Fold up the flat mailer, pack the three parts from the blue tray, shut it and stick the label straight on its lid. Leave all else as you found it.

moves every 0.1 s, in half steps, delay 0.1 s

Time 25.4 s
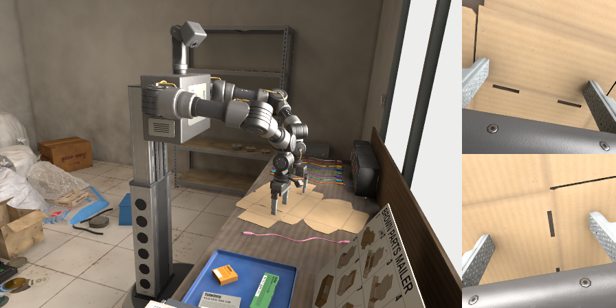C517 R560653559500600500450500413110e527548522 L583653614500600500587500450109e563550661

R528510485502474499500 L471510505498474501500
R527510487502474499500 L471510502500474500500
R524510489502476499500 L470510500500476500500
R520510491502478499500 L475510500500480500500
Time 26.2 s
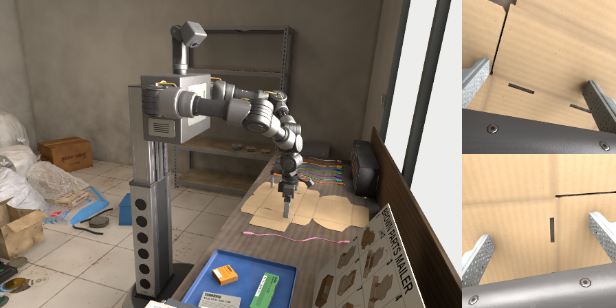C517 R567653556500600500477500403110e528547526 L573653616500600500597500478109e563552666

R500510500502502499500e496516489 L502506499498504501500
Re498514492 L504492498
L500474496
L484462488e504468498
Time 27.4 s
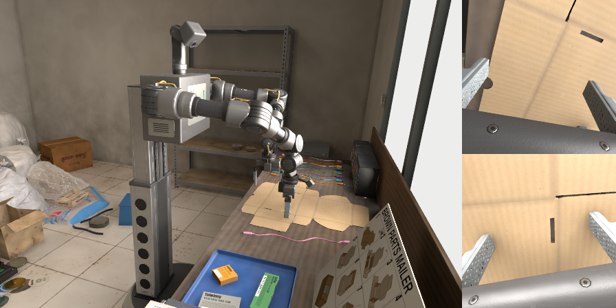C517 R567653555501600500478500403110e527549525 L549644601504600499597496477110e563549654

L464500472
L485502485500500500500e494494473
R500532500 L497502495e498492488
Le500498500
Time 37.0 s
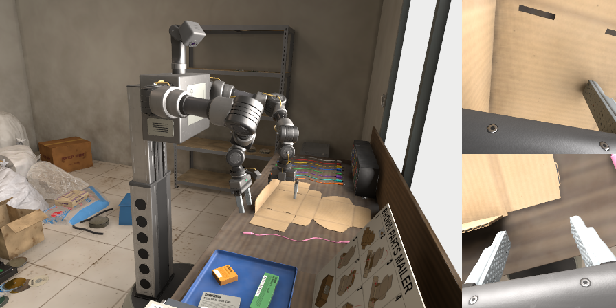C517 R522643540523597491459501409070e515542493 L568654595499600493592498460110e561554651

R575506511
R583506493
R585504496500500500500
R580504517
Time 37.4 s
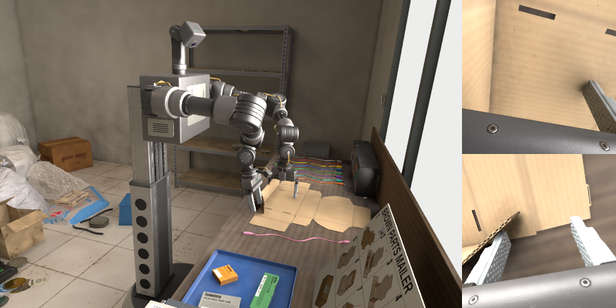C517 R535643542524597490459501409070e518541499 L568654595499600494592498460110e562555651

R572504543
R557506558
R533506568
R514504570e524502569
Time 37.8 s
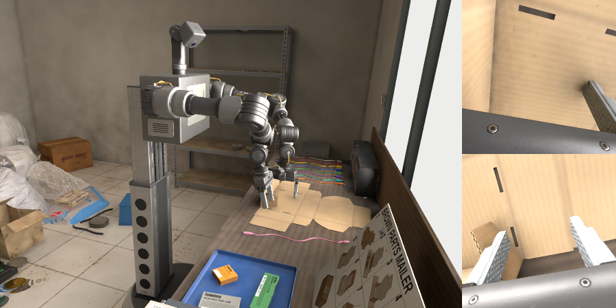C517 R547643551524597490459500409069e522542507 L568654595499600494592498460110e562555651

R496504559e519500558
R491506542
R494508522
R502506508
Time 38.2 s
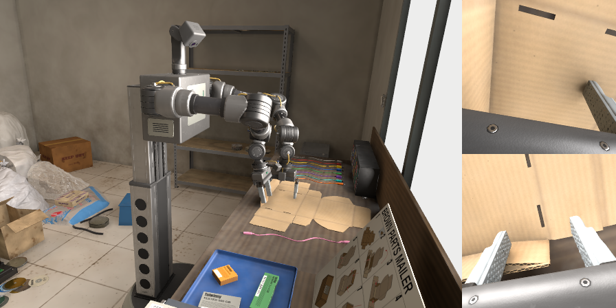C517 R545643562525596489458500409069e526543519 L568654595499600493592498460110e561555651

hold
R503506505
hold
R511502494502496504481
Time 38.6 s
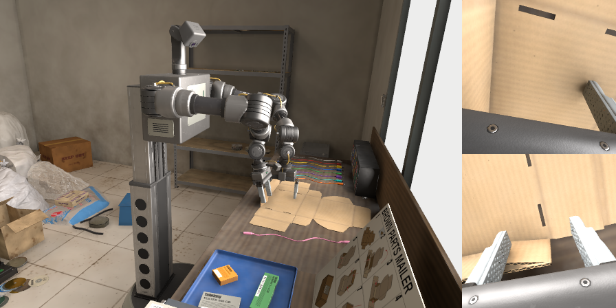C517 R545643562525596489458501409069e526543519 L568654595499600493592498460110e562555652

R527498474502496508500
R545494450506498511500
R562496434509500511500
R572500428511500512500
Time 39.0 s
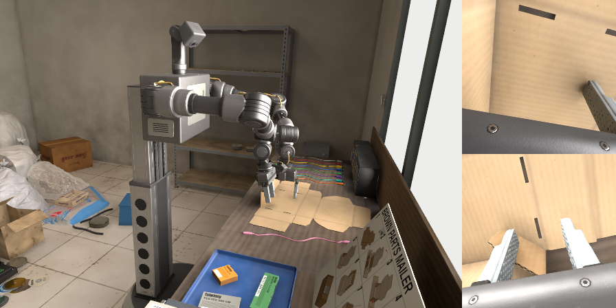C517 R550642556520598492459501409050e525541514 L568654595499600493592498460110e561555651

R578506427512498514500
R579510429514498513500
R580510430516500512500e496506484
R579512431515500510500e503506501
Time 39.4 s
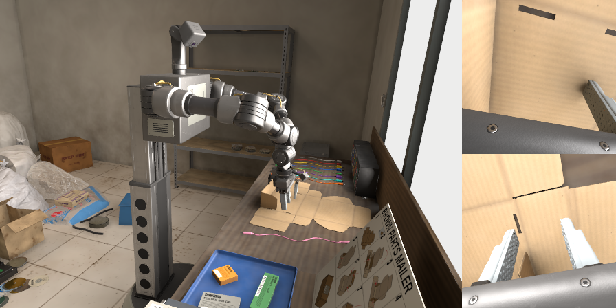C517 R565642542511599501460506409050e521541504 L568654595499600493592498460110e562555651

R574516436513498511500e509516520
R559524454509498509500
R542534477505500504500
R523534492
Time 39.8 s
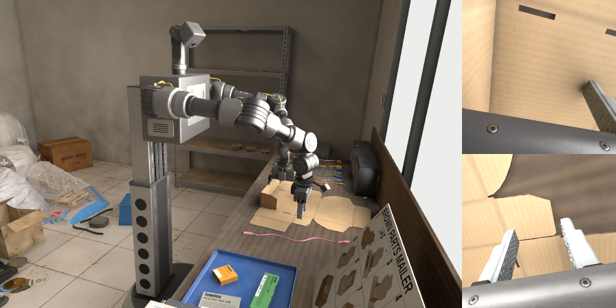C517 R577645530505599510460511409050e522545507 L568654595499600493592498460110e562555651

R512524498
hold
hold
hold
hold
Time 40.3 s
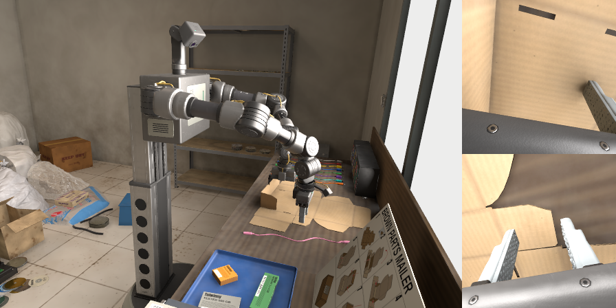C517 R578648530505599510460511409050e523548510 L568654595499600493592498460110e562555651

hold
R512508498
R514510497
R514512497
hold
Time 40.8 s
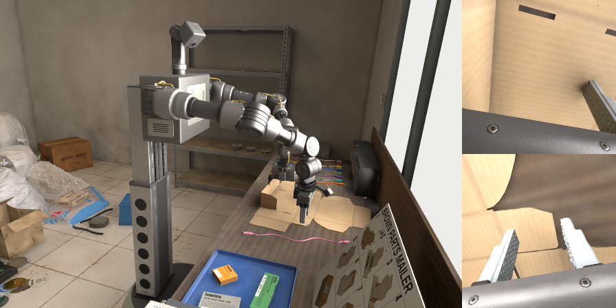C517 R579648530505599510460511409050e523549511 L568654595499600493592498460110e562555651

hold
hold
R507520501
R509530504501500502500
R510532506
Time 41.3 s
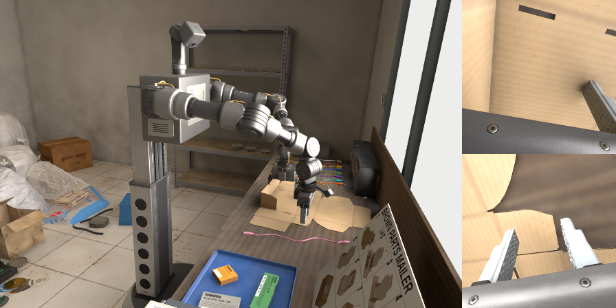C517 R579649530505599510459511409050e524550512 L568654595499600493592498460110e562555651

R513524507
R511518508499500503500
R511514508
R511512508
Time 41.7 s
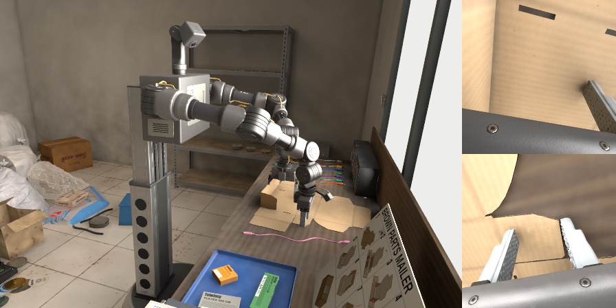C517 R580653532504599510459511409050e524553515 L568654595499600493592498460110e562555651

R511512508
R510512506501500502500
R510508506501500502500
R510504506
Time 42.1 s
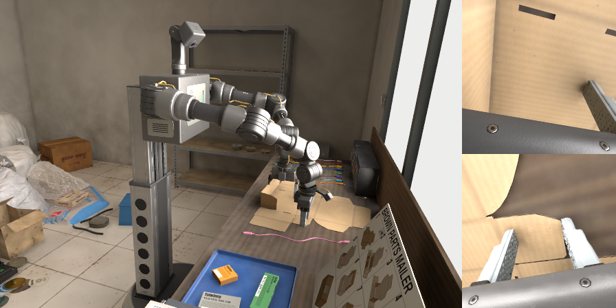C517 R580653532503600508459509409051e525554518 L568654595499600493592498460110e562555651

R510498506
R511490508
R512484509
R514480513
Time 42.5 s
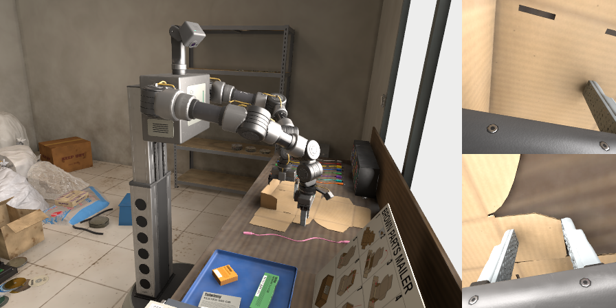C517 R580652532503600508459508409051e525552517 L568654595499600494592498461110e562555651

R513478516
R515476519
R515480519
R508492502
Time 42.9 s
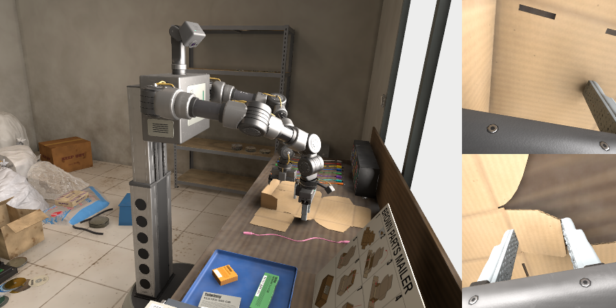C517 R581646534503600508459508409051e525548517 L568654595499600494592498461110e562555651

R498508485
R494528473
R497538474 L507534501501500506500
R503540485
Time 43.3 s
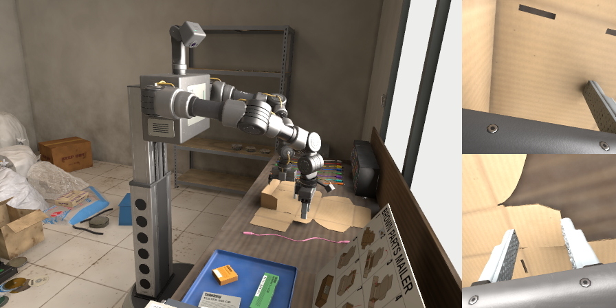C517 R580646532503600509459509409050e525548514 L568654595499600493592498461110e561555651

R506536494 L506534499
R507526501498500501500
hold
hold
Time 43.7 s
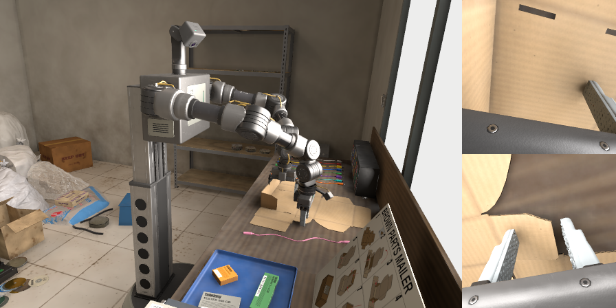C517 R579652530503600508459509409050e524552514 L568654595499600494592498461110e561555651

hold
R513514502
R516518509
R515516515 L507534501
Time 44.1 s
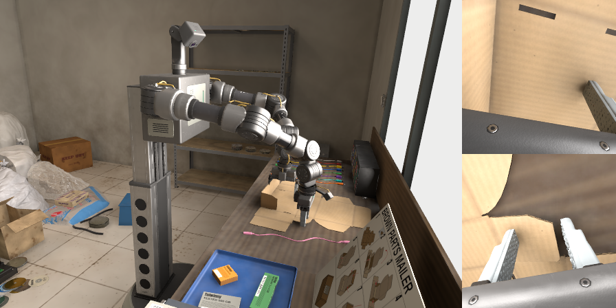C517 R580652531504600508459509409050e524553515 L568654595499600494592498461110e561555651

R515506515
R514490513
R516474516
R519466522503498501500 L506534499
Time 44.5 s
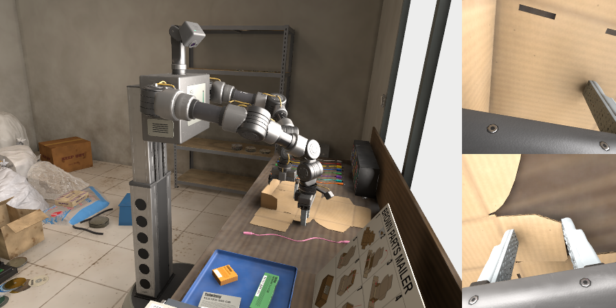C517 R581651533503600507458508409051e525553519 L568654595500600494592498461110e562555651

R519468526
R521472530
R523476533
R528480542503500498500
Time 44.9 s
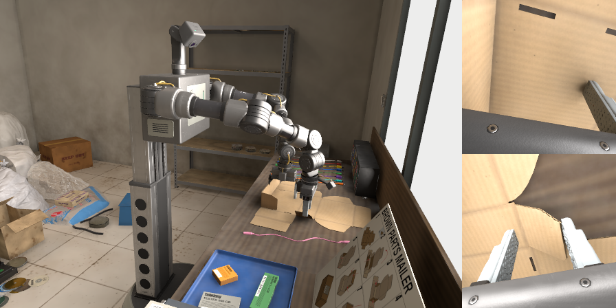C517 R583643537503600507459508409051e526548520 L568654595500600494592498461110e562555651

R530484543504500495500
R532492542503500494500
R533500534503502494500
R529512523501502493500
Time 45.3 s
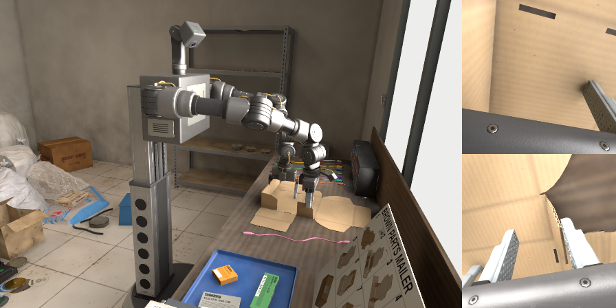C517 R587639546507599509460511409050e528546525 L568654595500600494592498461110e561555651

R524524510499502494500
R519532501495500496500
R514534497492500498500
R511526496
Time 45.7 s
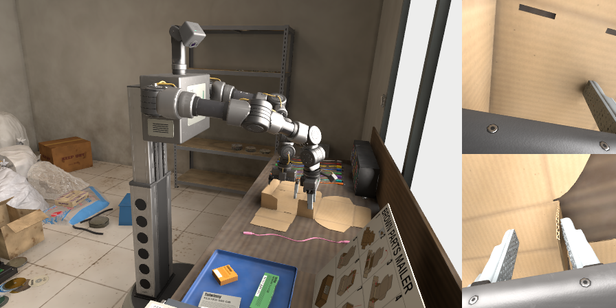C517 R590642548511599507459511409050e528548529 L568654595500600494592498461110e561555651

R509516500
hold
hold
R508508498
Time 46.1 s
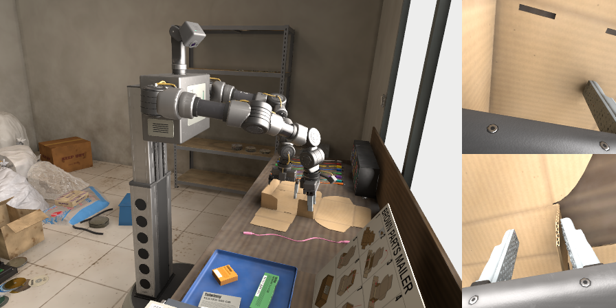C517 R590644548512599505459509409050e528550531 L568654595500600494592498461110e561555651

R503508489495500503495
R497512474486500508500
R496510468486500508500
R498508471491500505495
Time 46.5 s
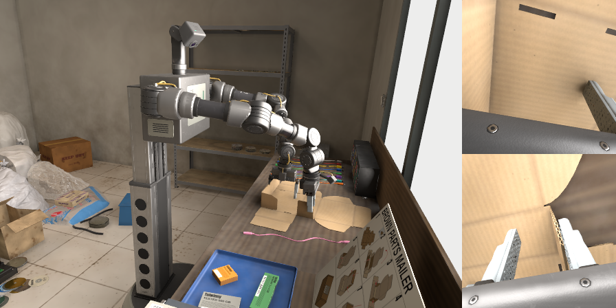C517 R589645545509600499459502409045e528550533 L568654595500600494592498461110e561555651

R501506481
R504506491501500502495
hold
R508508498500500500495
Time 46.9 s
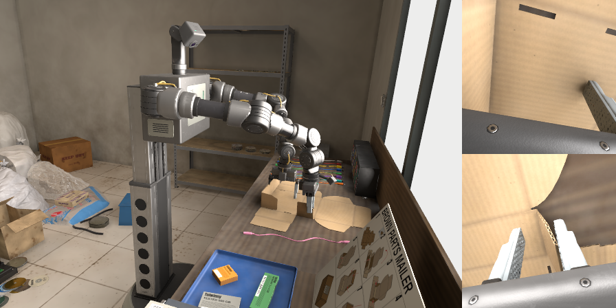C517 R588645542508600497459500409035e528550532 L568654595500600494592498461110e561555651

R508508498
R508508498501500502495
hold
R507506501501500502495
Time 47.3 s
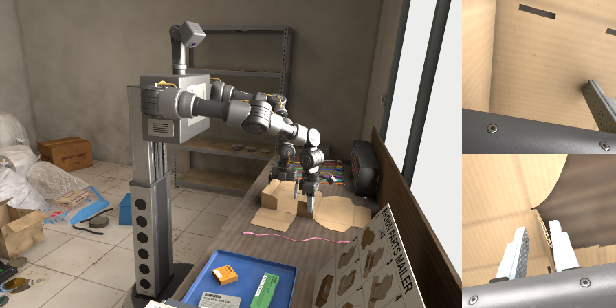C517 R588645542508600497459501409025e528550531 L568654595500600494592498461110e561555651

hold
R508506498500500500495
hold
R508508498499500503495
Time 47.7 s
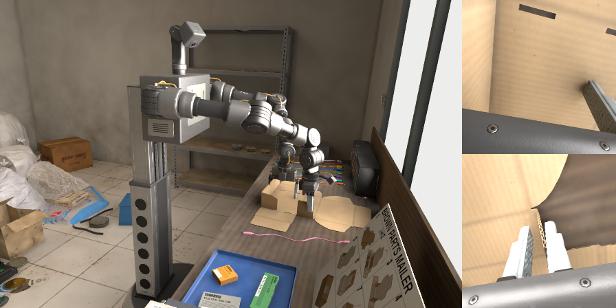C517 R588645542508600497459501409016e528550531 L568654595500600494592498461110e561555651

hold
R509508500501500502497
R508506498500500500500
R507506496500500500497
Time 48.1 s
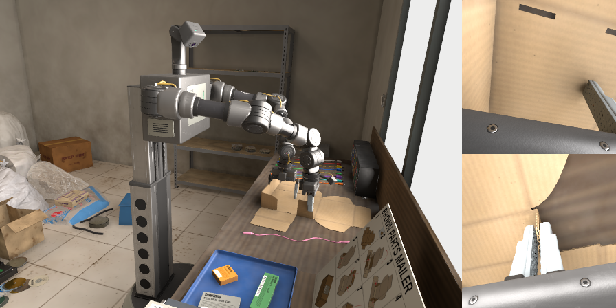C517 R588645542508600497459500409006e528550532 L568654595500600494592498461110e561555651

hold
R508508498
hold
hold
R495496503501500502505
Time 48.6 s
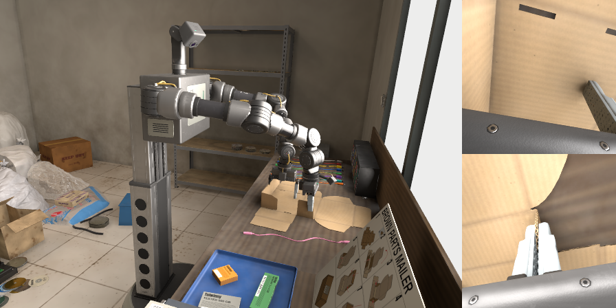C517 R588645542508600497459500409002e528550531 L568654595500600494592498461110e561555651

R482486510
R471480514500500500500e496474452
R466480517499500498500
R463486520497500495500
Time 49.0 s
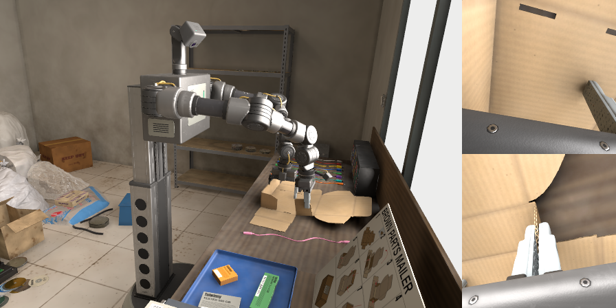C517 R584641543511599495459500409003e528546525 L568654595499600493592498461110e562555651

R461490521495500491505
R463496520494498485500
R466504521493498483500
R466510521491498480500
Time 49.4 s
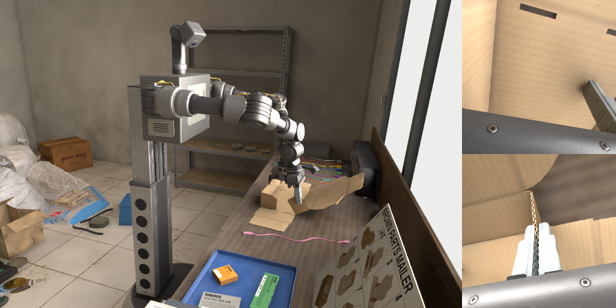C517 R576639546523597490458500409003e525542516 L568654595499600493592498460110e562554651

R466514521491498480500
R471518518492498482500
R480518513495498487500
R490516510
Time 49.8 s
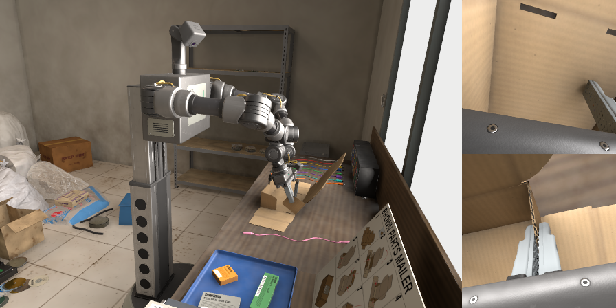C517 R570640549539591482458500409003e525543514 L568654595499600494592498460110e561554651

R497514506501498502500
hold
hold
hold
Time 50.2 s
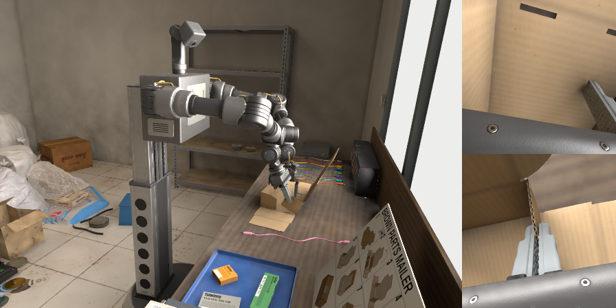C517 R569640550541590482459500409003e525544515 L568654595499600494592498460110e561554651

R497514504499500498492
R492520507496502493500
R486532508497502495500
R486546508500500500500
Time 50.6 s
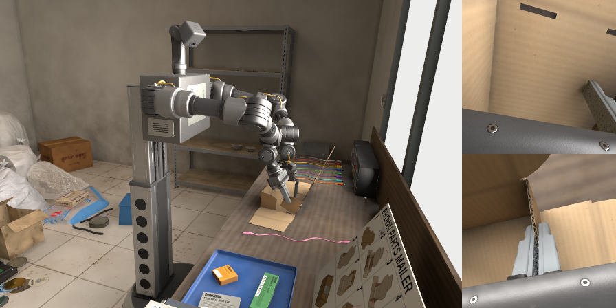C517 R567641551546586479457500409002e525545516 L568654595499600494592498460110e561554651

R488556507
R496558502
R504558500
R511560496e497528502
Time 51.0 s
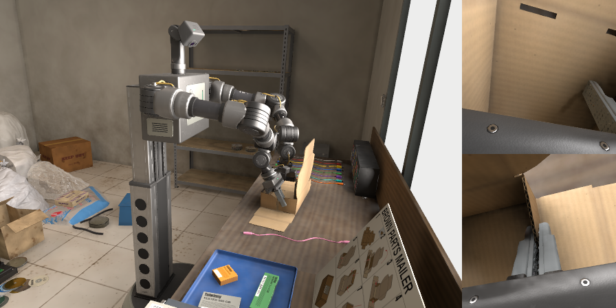C517 R563646552547586478458500409003e526549519 L568653595500600493592498460110e561555651

R513556495503500505500
R512558493
R510550494
hold
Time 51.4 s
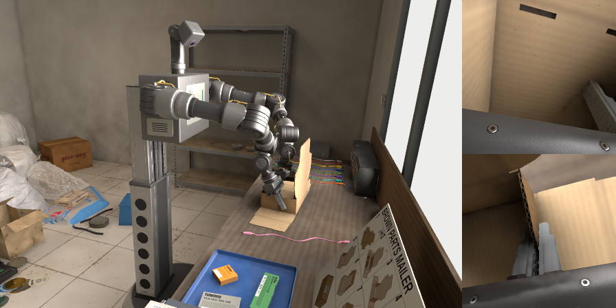C517 R564649552546586478457500410003e526552519 L568654595499600493592498460110e561555650

hold
hold
R512542493499498498500 L505504502501500506500
R515538494497498495500 L508472502501502506500e506470511
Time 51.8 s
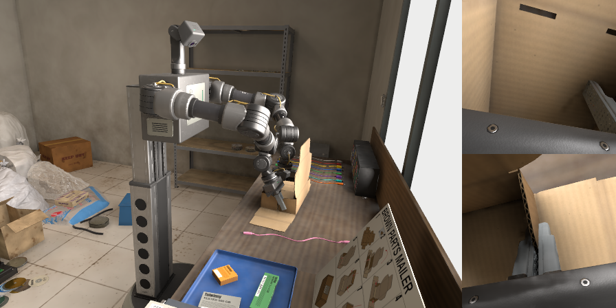C517 R564649552546586479457500410002e526552519 L568653595499600493592498460110e561555650

R515532494496498493500 L511436499500502504500e509444509
R515528494496498489500 L509414500499504503500
R515524494494498485500 L511412508500508500500
R515520494493498483500 L519422517499516498500
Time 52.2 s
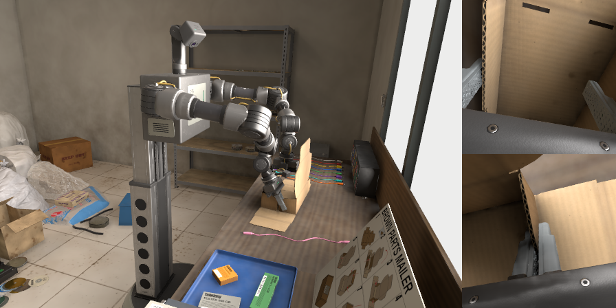C517 R564650552548585478458500409002e526552519 L569639595498600493591499458110e563546653

R515520494 L530450529497530495500
L539476542495544491500
L543492549494552489500
L546496550493552488500
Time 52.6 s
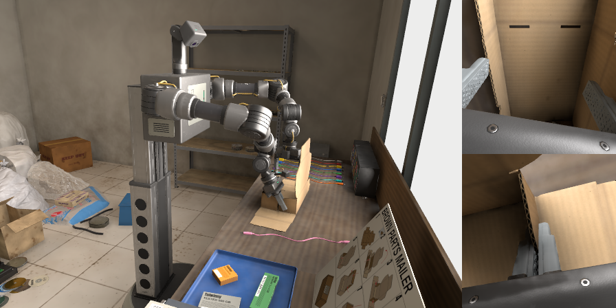C517 R565649552549584478459500409002e526552520 L574629602501600491578493437110e564536661

L547498552493552488500e498478558
L548498549493552488500e496478559
L548498546493552488500e495488557
L548502546495552487500
